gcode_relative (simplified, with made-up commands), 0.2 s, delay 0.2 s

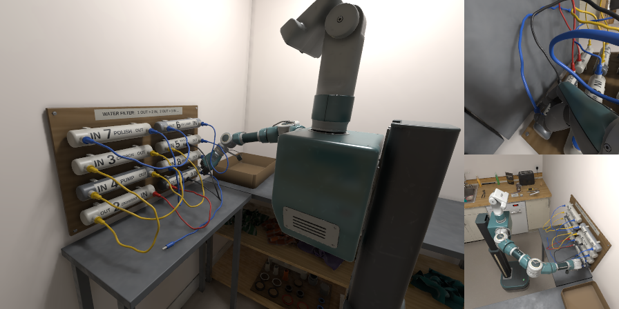R 709 -304 97, 66 -13 -74, -17 93 -31, 0, tips 16 37 124, 16 58 126, 7 45 63, -10 43 56, -22 42 51. Base. Camera -58 472 505, 58 -77 -27, -79 -62 5

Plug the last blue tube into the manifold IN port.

G91 G1 X2.5 Y0.8 Z0.6
M100 (base) -0.2 0.0 -0.1
